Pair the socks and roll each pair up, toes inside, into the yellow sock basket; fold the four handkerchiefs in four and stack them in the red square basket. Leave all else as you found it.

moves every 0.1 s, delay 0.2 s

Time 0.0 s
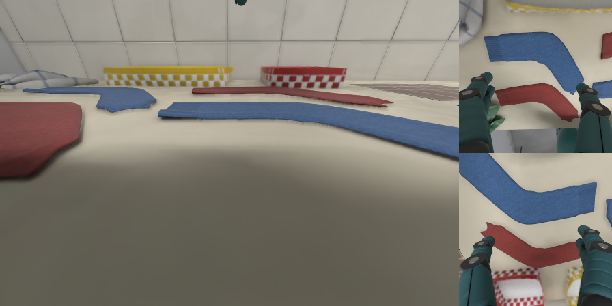C531 R521480311500600500401500511126t500425646i512574647m488574647e592435291 L420472337500600500599500489126t500575645i512426647m488426647e380430277 E507530

hold
R500498500 L500498500
R500494500e499503503 L500494500e499500502
R500487499e498502504 L500488500e499497503
R500482500e498496503 L500482500e499492502
R500478500e497490501 L500477499501500500500e500487502
R500473500501500500500e496486500 L500473499e501484502
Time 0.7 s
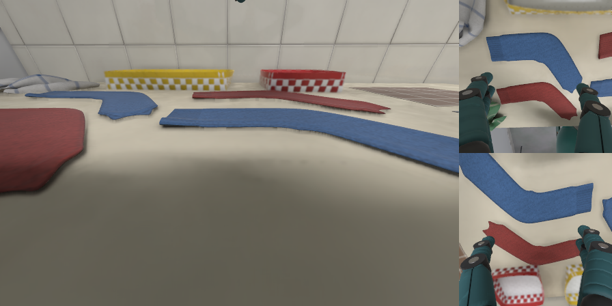C531 R521478310500600500401500511126t500425646i512574647m488574647e592437291 L421470337500600500599500489126t500575645i512426647m488426647e380432278 E507530

R500472499e496484499 L500472500e502483502
R500475499e497484499 L501475500e502483502
R500478500e497483498 L500477500e501482500
R500478500e498482497 L500478500e501480499
R500477500e498480497 L500477499e501480499
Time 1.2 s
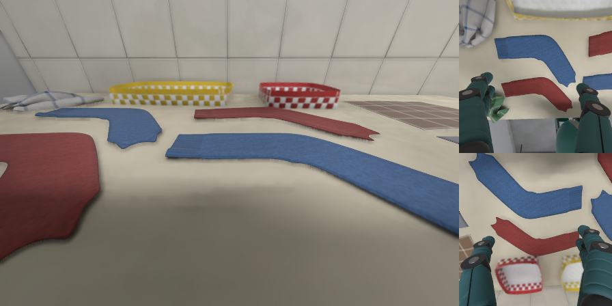C530 R522475311500600501401499512126t500425646i512574647m488574647e591441292 L422467338500600501599500488126t500575645i512426647m488426647e381434281 E507530

R500477500501500500500e498479495 L500477499501500500500e501478498
R500478500e498478495 L500477500e501477497
R500477499e498478494 L500477500e502478498
R500477499e497478493 L500477499e502478498
R500477499e497478492 L500477499e503477497
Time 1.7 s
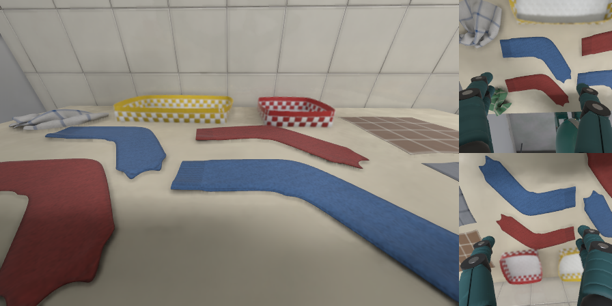C530 R523474309500600502401499512126t500425646i512574647m488574647e591441288 L423465337500600502599500488126t500575645i512426647m488426647e383434279 E507530

R500477500501500500500e497477491 L500476500e503476496
R500479500e497479490 L501479500e504478496
R500481500e496481489 L500481500e504480496
R500481500e495481487 L500481500e506481495
R500485500499500500500e494483485 L500485501e507482495
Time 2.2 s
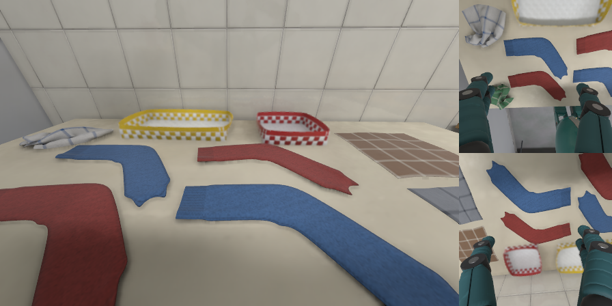C531 R526476304500600503401499511126t500425646i512574647m488574647e592444279 L425468331500600502599500489126t500575645i512426647m488426647e387437272 E507530

R501492501e493487485 L501492502499500500500e509485495
R501500502498500500500e494498491 L501500502e508495499
R500505502498500500500e496506499 L501505502498500500500
L500505502
hold
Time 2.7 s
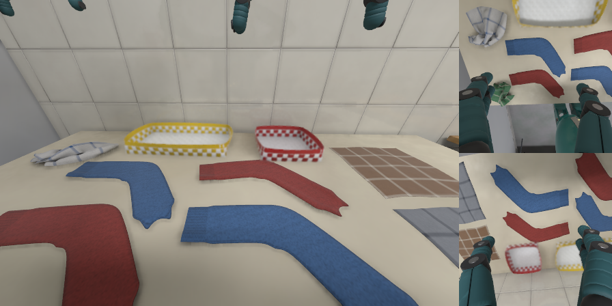C530 R522489307500600500401500512126t500425646i512574647m488574647e585454275 L421480334500600500599500489126t500575645i512426647m488426647e387446273 E507530

hold
L500497498
E498505
E489524
E478547
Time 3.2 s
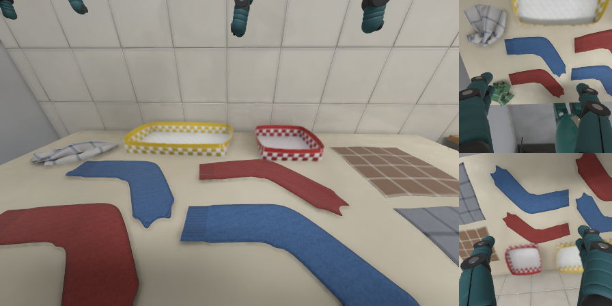C530 R521491308500600500401500512126t500425646i512574647m488574647e584457277 L421483335500600499599500489126t500575645i512426647m488426647e387449275 E507530

E472560
E476551
hold
hold
hold
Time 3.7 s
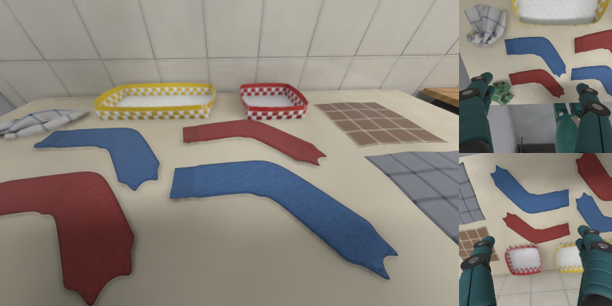C542 R510482309500600500400500503126t500425646i512574647m488574647e576449283 L408474327500600499600500498126t500575645i512426647m488426647e380440263 E501543

hold
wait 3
E510500
E535500
E569500
E601500
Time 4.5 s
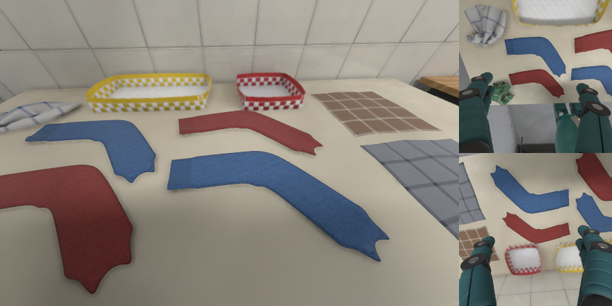C545 R510482309500600500400500498126t500425646i512574647m488574647e577448285 L407474322500600499600500502126t500575645i512426647m488426647e382440257 E500545

E621500
E625500
E611500
E581500
hold
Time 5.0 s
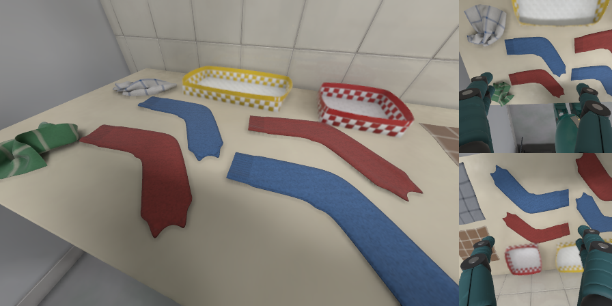C545 R546483298500600501409500542126t500425646i512574647m488574647e596450248 L460475355500600499591500458126t500575645i512426647m488426647e408441308 E529545

hold
hold
hold
hold
hold
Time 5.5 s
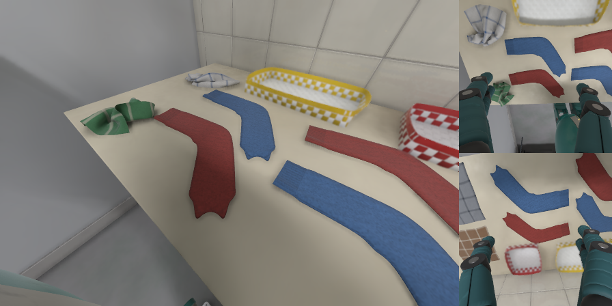C545 R565481281500600501428500570126t500425646i512574647m488574647e596447217 L502473364500600499572500430126t500575645i512426647m488426647e438439336 E545545

hold
E495500
E478500
E451500
E420500
E391500
E366500
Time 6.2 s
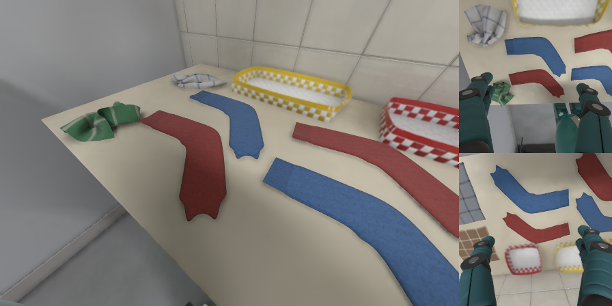C545 R564480285500600501424500565126t500425646i512574647m488574647e599447223 L495472363500600499576500436126t500575645i512426647m488426647e433438331 E538545

E349500
E339500
E338500
E346500
E362500
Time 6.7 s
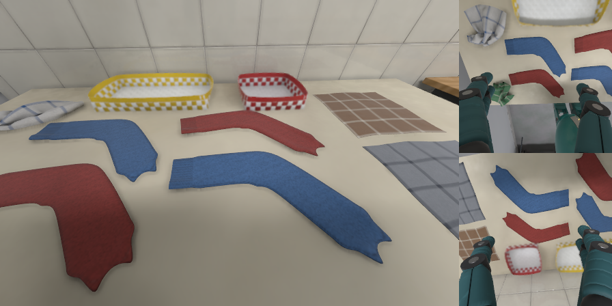C545 R511481308500600500400500499126t500425646i512574647m488574647e578448285 L408473323500600499600500501126t500575645i512426647m488426647e382440258 E496545

E386500
E416500
E449500
hold
hold
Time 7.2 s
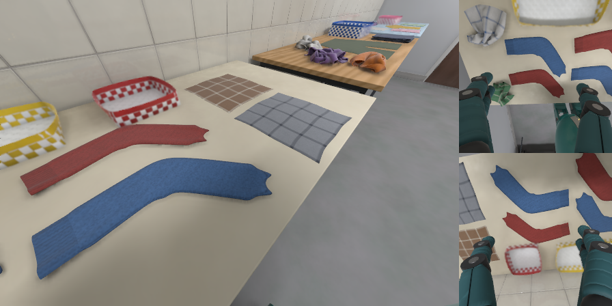C545 R456483299499600500424500435126t500425646i512574647m488574647e522449323 L367475244501600500576500565126t500575645i512426647m488426647e389441178 E458545

hold
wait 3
E502500
E516498
E544495
E579491
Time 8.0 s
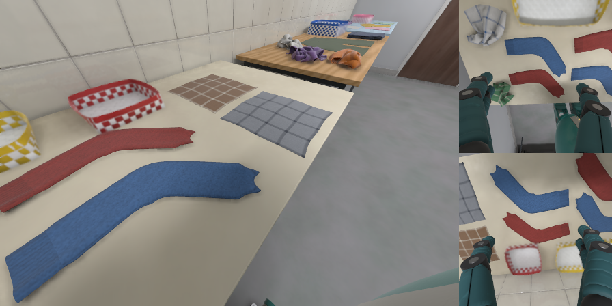C545 R454482297499600500430500429126t500425646i512574647m488574647e518449327 L371474235501600500570500571126t500575645i512426647m488426647e398440170 E455545

E608488
E624486
E623487
E604489
E569492
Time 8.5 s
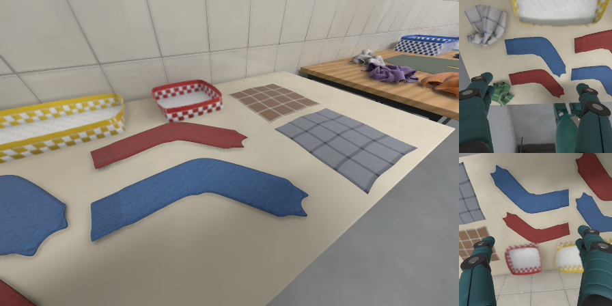C543 R477479308499600500410500457126t500425646i512574647m488574647e547446315 L377471278500600500590500543126t500575645i512426647m488426647e381437208 E478542

hold
hold
hold
hold
hold
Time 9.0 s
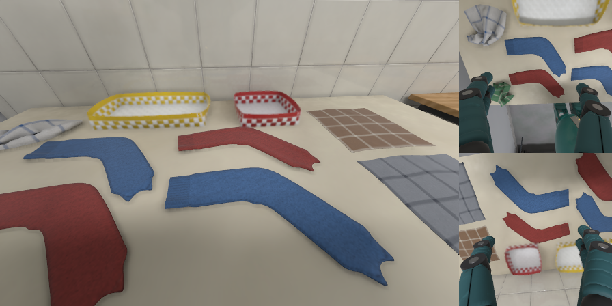C540 R510484311500600500400500499126t500425646i512574647m488574647e577451287 L407476325500600499600500501126t500575645i512426647m488426647e382442260 E500540

hold
R503506501500502500500t500501500i500499500m500499500e505498498 L505506502t500498500i500502500m500502500
R506512503500504500500t500504501i500497501m500497501e509495497 L511513503500499500500t500496501i500503501m500503501e502498501
R508516504500505500500t500514504i500489503m500489503e511494496 L516519504t500486504i500511503m500511503e503499503
R509518504500505500500t500504500i500496500m500496500e512496496 L517520505500498500500t500496500i500505500m500505500
R510520504500506500500t500502499i500498499m500498499e511502497 L519522505500498500500t500498499
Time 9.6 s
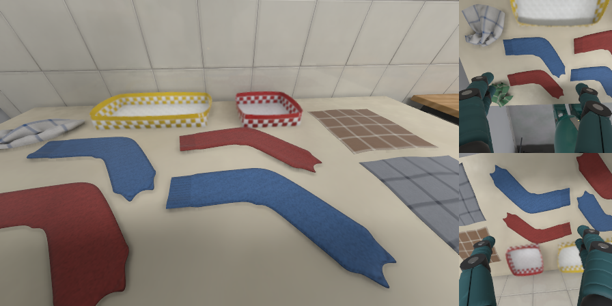C540 R512487311500600501400500503126t500426646i512573647m488573647e579450286 L411479326500600499600500501126t500573646i512428647m488428647e382442262 E500540

R511522505500506500500i500500498m500500498e511508498 L520524506i500500498m500500498
R511523505500507500500t500501499i500498499m500498499 L521526506501498500500t500499499i500502499m500502499
R512525505500507500500t500503499i500497499m500497499 L522528507t500497499i500503499m500503499
R512526505500508500500t500504500i500496500m500496500 L524529507500498500500t500496500i500504500m500504500
R512527506500508500500t500504500i500496500m500496500 L525530507500497500500t500496500i500505500m500505500
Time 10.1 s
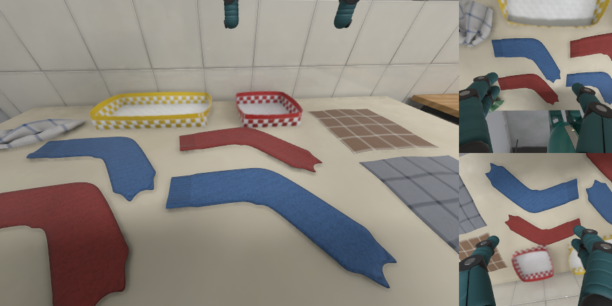C540 R518498314500600500401500514117t500432646i512566647m488566647e585452284 L421491329500600500600500504116t500568646i512434647m488434647e385446266 E500540

R513528507500508500500t500503500i500495500m500495500 L526531507500497500500t500497500i500505500m500505500
R513529506500508500500t500506500i500495500m500495500 L527531508500498500500t500496500i500505500m500505500
R514529506500509500500t500502500i500495500m500495500 L527533508500498500500i500505500m500505500
R514529506500509500500t500505500i500495500m500495500 L527533508501497500500t500494500i500505500m500505500
R514530506500509500500t500502500i500495500m500495500 L527533508501497500500t500497500i500505500m500505500
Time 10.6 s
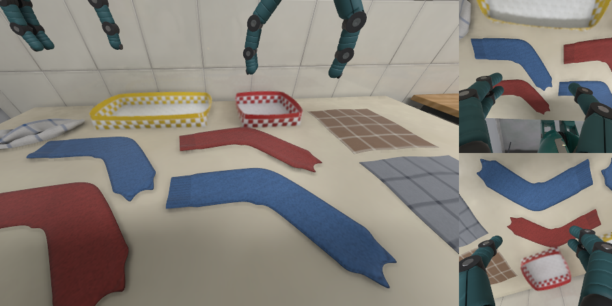C540 R524512317500600500404500528104t500439646i512560647m488560647e591460283 L434508333500600499600501508104t500562646i512441647m488441647e392453273 E500540

R514530506501509500500t500506499i500495500m500495500 L527532508500497500500t500494500i500505500m500505500
R514529506501508500500t500507499i500495500m500495500 L527532508t500498500i500505500m500505500
R513529506500508500500i500495500m500495500e506511496 L527532507501498500500t500494500i500505500m500505500
R513529506500508500500t500501500i500495500m500495500 L526532507501497500500t500496500i500503500m500503500
R513527506500508500500t500504500i500495500m500495500 L525530507t500491500i500508500m500508500
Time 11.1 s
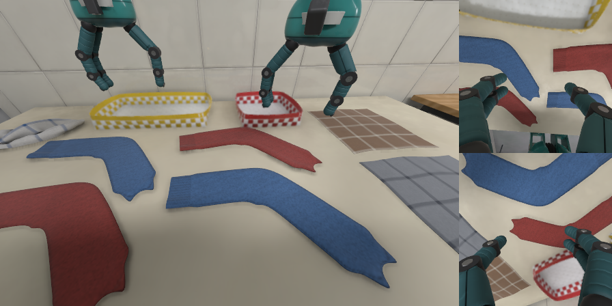C540 R532528320500600500410500544090t500446645i512553647m488553647e595468281 L449525338499600499599501513090t500555646i512448647m488448647e402462281 E500540

R513527505500508500500t500502500i500495500m500495500 L524530507500498499500t500499500i500503500m500503500
R512525505500508500500t500507500i500495500m500495500 L523528507500498500500t500494500i500505500m500505500
R511524505500507500500t500503500i500495500m500495500 L522526507501498500500t500499500i500503500m500503500
R510523505501506500500t500507500i500495500m500495500 L522525506501498500500t500490500i500509500m500509500
R509521504501506500500t500502500i500495500m500495500 L519523505500498500500t500498500i500505500m500505500
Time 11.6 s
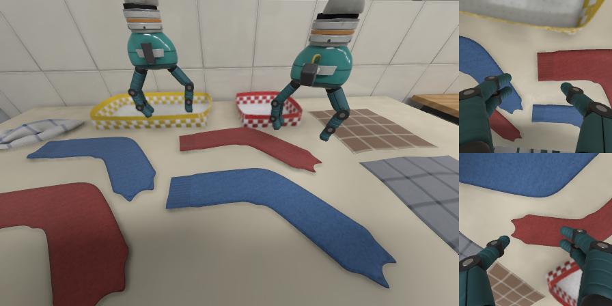C540 R538543323500600500418500557078t500451645i512545647m488545647e597475279 L462542341499600499598501518077t500549646i512455647m488455647e415472286 E500540

R508519504500506500500t500506500i500495500m500495500 L517521505500498500500t500494500i500505500m500505500
R508517504500505500500t500505500i500495500m500495500 L515518505t500496499i500503500m500503500
R507514503500504500500i500496500m500496500 L513516504501499500500
R504508501t500501500i500499500m500499500 L508509502t500499500i500501500m500501500
R501503500t500508499i500494499m500494499 Lt500493499i500506499m500506499
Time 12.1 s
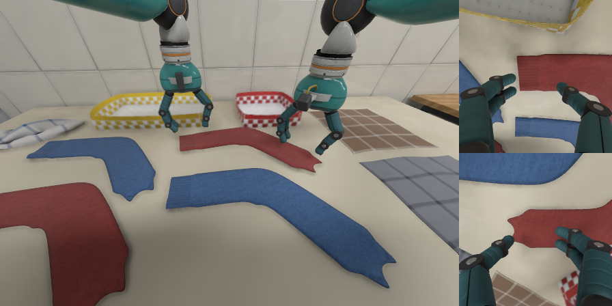C540 R543554326500600500425500566063t500458645i512539647m488539647e598481277 L472554344499600499598501521062t500541646i512462647m488462647e427479288 E500540

Rt500503500i500499500m500499500 L500500500t500498500i500501500m500501500
Rt500506500i500495500m500495500 Lt500494500i500505500m500505500
Rt500500501i500500501m500500501 Lt500500501i500500501m500500501
R500503501 L500503500i500499500m500499500
R499506501t500499500 L500506500t500501500i500499500m500499500
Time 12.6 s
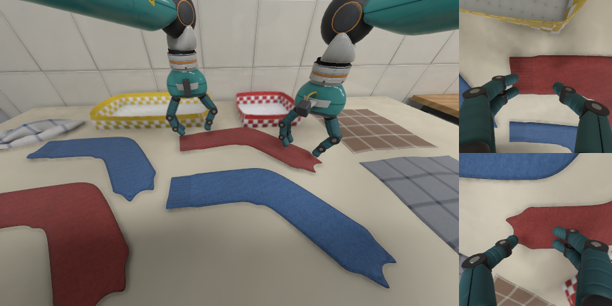C540 R544556326500600500426500567053t500464645i512534646m488534646e598482277 L474556345499600500598501521053t500536645i512466646m488466646e430480288 E500540

R498509501 L500509500t500499500
R498509502t500501500i500499500m500499500 L500509501
R498509502 L500509500t500496500i500503500m500503500
R498508501 L500508500t500499500i500501500m500501500
Rt500501500
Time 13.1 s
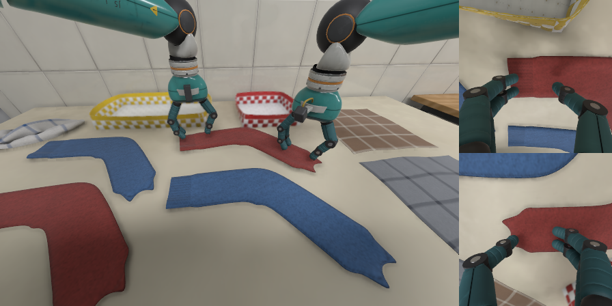C540 R544559327500600500426500567053t500465645i512534647m488534647e597484277 L474559345499600500598501521053t500535646i512466647m488466647e431482288 E500540

hold
L500500500
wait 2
R500502501 L500501500
R500503500 L500503500
R500504500 L500504500
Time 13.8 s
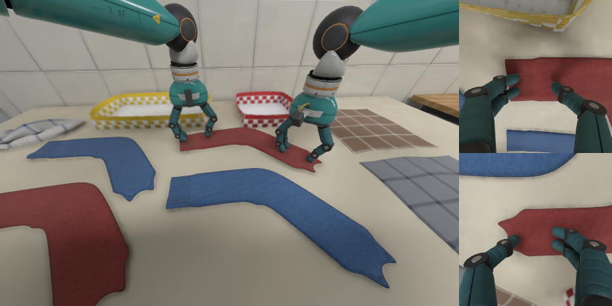C540 R543561327500600500426500567051t500466646i512534647m488534647e596485278 L474562345499600500598501521050t500534646i512467647m488467647e431483287 E500540

L500504500
L500504500
R500504499 L500504500
L501503501
R501503499 L501503501
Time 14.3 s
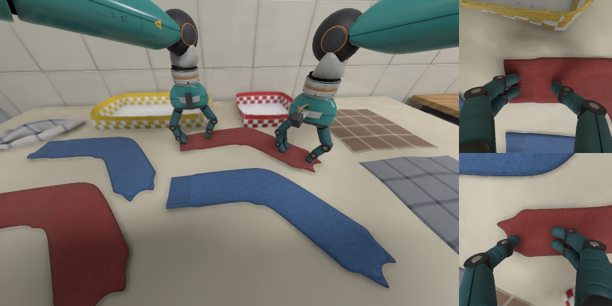C540 R543562328499600501426499567050t500466646i512533647m488533647e596485278 L474563345499600500598501521050t500534646i512467647m488467647e432484287 E500540

Ri500501500m500501500
L500502500
hold
Lt500501500
Lt500498500i500503500m500503500
Rt500508498i500494499m500494499 Lt500493498i500505499m500505499
Rt500516496i500488498m500488498 Lt500485496i500511498m500511498
Rt500521494i500484497m500484497 Lt500481495i500514497m500514497
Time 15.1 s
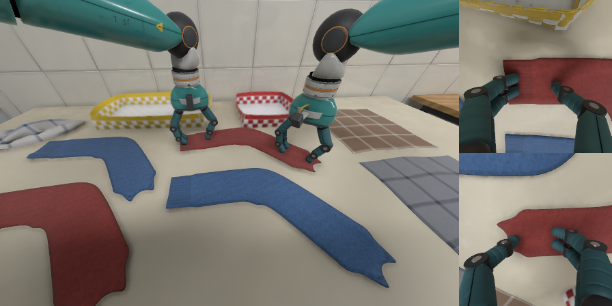C540 R543562328499600501426499567050t500466645i512533646m488533646e596485278 L474564345499600500598501521049t500533645i512467646m488467646e433485287 E500540

Rt500514497 L500502500t500488498i500510499m500510499
R500502500t500505500i500494500m500493500 L500502500t500496500
R500502500t500499502m500498501 Lt500501502i500501501m500501501
R500502500t500497503i500500502m500500502 L500502500t500502502
R500503500t500497503i500501502 L500503500t500502502i500499501m500499501
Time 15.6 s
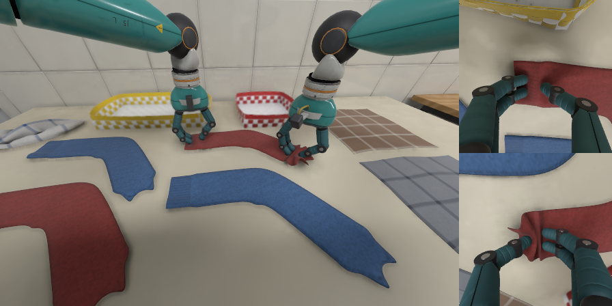C540 R543563328500600500426499567016t500485641i512518644m488518644e596486277 L474564345499600500598501521019t500517642i512481644m488481644e432485287 E500540

Rt500497502m500501502 Lt500503502m500499502
R501504499 L500504500i500498502m500498502
hold
Rt500498501
Rt500496501i500504501m500504501 Lt500504501i500497501m500497501
Rt500491501i500508501m500508501 L500504500t500508501i500493501m500493501
R500504500t500488501i500511501m500511501 L500503500t500511501i500491501m500491501
R500503500t500489501i500511501m500511501 Lt500510501i500491501m500491501
Rt500491502i500510502m500510502 Lt500509501i500492501m500492501
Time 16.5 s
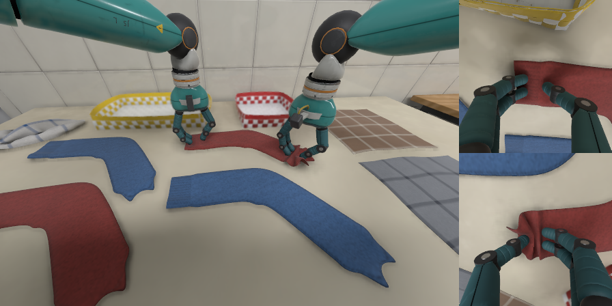C540 R543563328499600501426499567021t500481644i512518645m488518645e596486278 L474564345499600501598500521023t500520644i512480646m488480645e433485287 E500540

Rt500493502i500508502m500509502 Lt500508502i500492502m500492502
R500502500i500507502m500508502 L499502501i500492502
Rt500498500i500503501m500503501 L499503501t500504501i500496501m500496501
Rt500508498i500495499m500495499 Lt500496499i500503500m500502500
Rt500518495i500488497m500487497 Lt500489497i500508498m500507498
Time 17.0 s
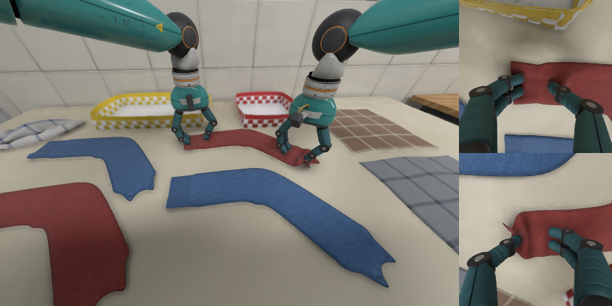C540 R543562328500600500426499567043t500469646i512528646m488529646e596485278 L474564345499600500598500521038t500529645i512474646m488473646e433485287 E500540

Rt500525492i500481495m500481495 Lt500486496i500511498m500510498
Rm500484496 Lt500489497
R501502500t500508498i500492499m500491499 Lt500496500i500504500m500504500
R500502500t500499502i500498501m500498501 L500502499t500501502i500501501m500501501
R500503500t500495504i500501502m500501502 L500503499t500503502i500499501
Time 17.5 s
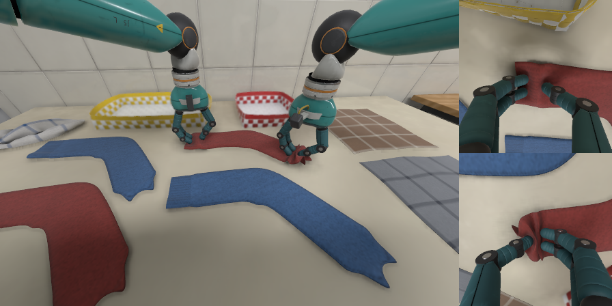C540 R543563327500600500426500567006t500491639i512513643m488513643e596486278 L474564345499600500598501521017t500516642i512482644m488481644e433485287 E500540

R500504500t500495504i500502502m500502502 Lt500503502m500499502
Rt500495503i500503502m500503502 L500504500i500498501
R500505500 L501505500t500502501
Rt500496502i500503502m500503502 Lt500502501
R500505499m500504502 Li500498501m500498501
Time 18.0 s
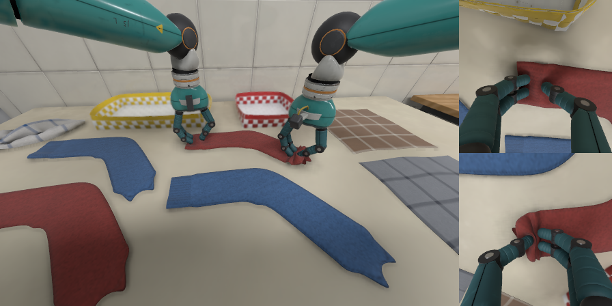C540 R543563328500600501426499567006t500488643i512512644m488511644e596486278 L474565345499600501598500521018t500518644i512484645m488483645e433485287 E500540

Rt500494502i500506502m500506502 L500505499t500503501i500497501m500497501
R501504499t500490502i500509502m500509502 L500504499t500505501i500495501m500495501
Rt500488502i500512502m500512502 Lt500507502i500493502m500494502
R500504500t500489502i500511502m500511502 L500503500m500493502
R500503500t500491502i500510502m500510502 Lt500506502i500493502m500493502
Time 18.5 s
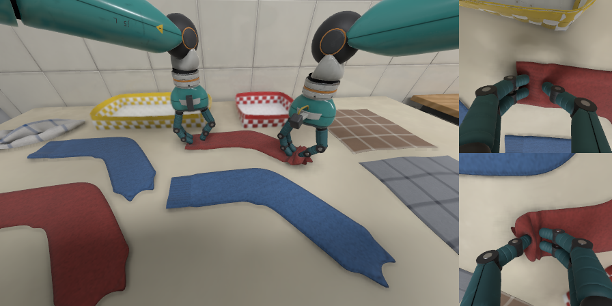C540 R543563328500600500426499567014t500484644i512515645m488515645e596486278 L474564345499600501598500521021t500519644i512482645m488482645e433485287 E500540

Rt500495502i500507502m500507502 Lt500503501i500496502m500495502
Rt500500501i500501501m500501501 Lt500503501
R500503500t500508498i500494499m500494499 L499503500
Rt500515495i500489497m500489497 Li500496501
Rt500520492i500485495m500485495 Lt500499500i500500501m500500501
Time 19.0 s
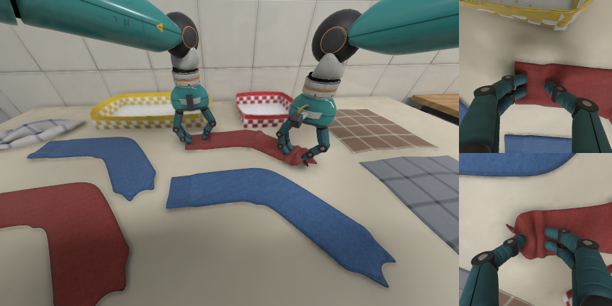C540 R543562328500600500426499567028t500477645i512522646m488522646e596486278 L474564345499600501598500521027t500523645i512479646m488479646e433485287 E500540

Rt500518493i500486496m500485496 Lt500493498i500504499m500504499
Rt500508497i500492498m500492498 Lt500486495i500510497m500509497
R500502501t500500502i500498501m500497501 Lt500483494i500513496m500513496
R500503500t500498502i500500501m500499501 Lt500489496i500509497m500509497
Rt500497503i500501502m500501502 L500503500t500497500i500504500m500503500
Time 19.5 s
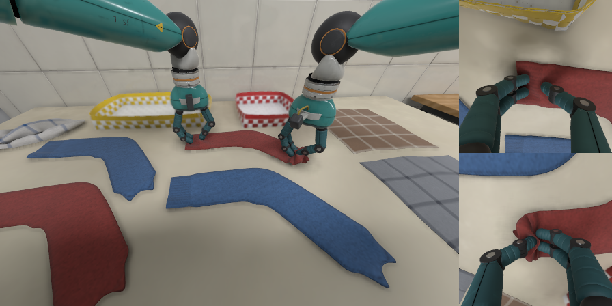C540 R543563327500600500426500567000t500493640i512509643m488509643e596486278 L474564345499600500598501521013t500514643i512485645m488484645e432485287 E500540

R501504499t500496502i500502502m500502502 L500503500t500502502i500500501
Rt500496502i500503502m500503502 L500504500t500504503i500498502m500498502
Rt500497502 L500505500t500504502m500497502
R500506500t500497502i500503502 Lt500504502i500497502
R500506500t500497502i500503502m500503502 Lm500497502
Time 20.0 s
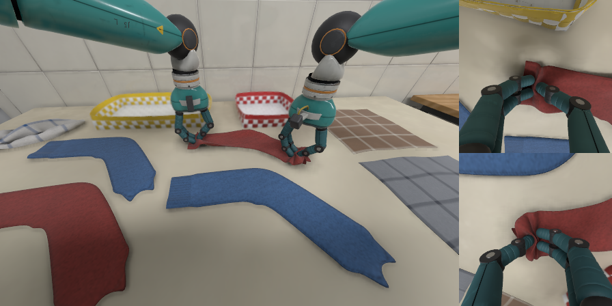C540 R543563328500600501426499567003t500489643i512509644m488509644e596486278 L474565345499600501598500522003t500510642i512490644m488490644e433485287 E500540

R500505500t500496502i500504502m500504502 Lt500504502i500496502m500496502
Rt500494502i500506502m500506502 Lt500506502i500494502m500495502
R501504500t500493502i500507502m500507502 L500504500t500507502i500493502m500494502
Rt500493502i500508502m500508502 Lt500507503m500493503
Rt500493502i500508502m500508502 Lt500507502i500492502m500493503
R500503500t500497502i500504502m500504502 L499503499t500505502i500495502
